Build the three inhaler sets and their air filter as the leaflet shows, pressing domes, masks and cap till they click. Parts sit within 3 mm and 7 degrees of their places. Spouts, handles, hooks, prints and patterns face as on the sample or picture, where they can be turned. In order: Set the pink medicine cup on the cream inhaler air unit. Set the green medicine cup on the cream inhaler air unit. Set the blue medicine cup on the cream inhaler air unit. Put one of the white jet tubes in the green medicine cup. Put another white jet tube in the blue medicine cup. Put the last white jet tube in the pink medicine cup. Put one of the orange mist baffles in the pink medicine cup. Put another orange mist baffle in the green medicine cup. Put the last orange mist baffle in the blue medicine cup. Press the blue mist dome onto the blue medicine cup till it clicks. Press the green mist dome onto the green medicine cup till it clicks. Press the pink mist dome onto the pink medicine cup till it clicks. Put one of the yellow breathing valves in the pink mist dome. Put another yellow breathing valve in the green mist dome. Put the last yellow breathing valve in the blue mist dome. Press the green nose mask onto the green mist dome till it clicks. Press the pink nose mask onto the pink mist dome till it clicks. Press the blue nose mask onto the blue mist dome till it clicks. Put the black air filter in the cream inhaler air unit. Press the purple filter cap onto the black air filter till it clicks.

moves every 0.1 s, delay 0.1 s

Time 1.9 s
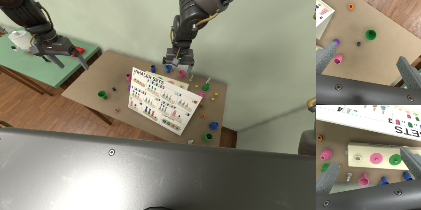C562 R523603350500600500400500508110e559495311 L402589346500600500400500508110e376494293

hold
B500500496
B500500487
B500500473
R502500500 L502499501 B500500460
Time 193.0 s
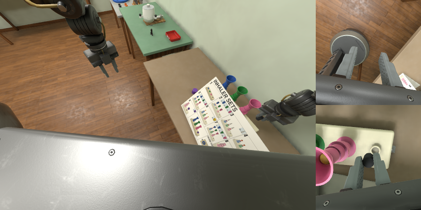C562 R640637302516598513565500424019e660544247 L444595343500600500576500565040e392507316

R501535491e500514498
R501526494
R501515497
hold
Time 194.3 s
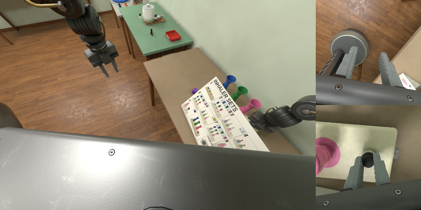C562 R641657299516598513565500424019e659553249 L444594343500600500576500565040e392507316

hold
hold
R500500500500501500516
hold
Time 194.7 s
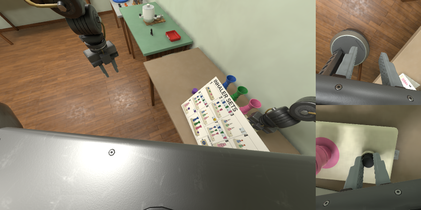C562 R641658299516598514565500424019e659553249 L444594343500600500576500565040e392507316

R500500500500500500500
R500500500
hold
hold
R500488500
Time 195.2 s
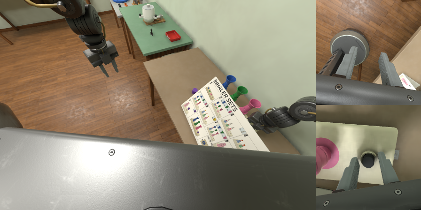C562 R641658299516598514564500424035e659553249 L444594343500600500576500565040e392507316

R500475500500500500523
R499463501
R498456501
R496449503499499500500
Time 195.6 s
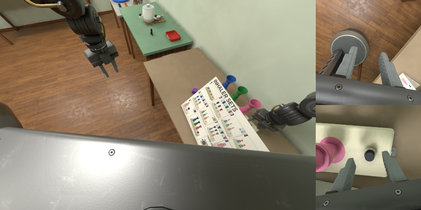C562 R640647299516598514565501424056e660551245 L444594343500600500576500565040e392507316

R496447504
R496456505
R497469504
R497476504499499500500e499489503
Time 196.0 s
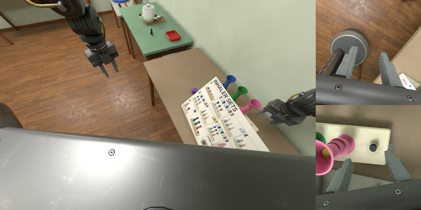C562 R639627301515598514565500424058e660546243 L444594343500600500576500565040e392507316

R497477504e498482505
R492476509500498501500e497476510
R481475520499496501500e493470527
R471475531498493502500
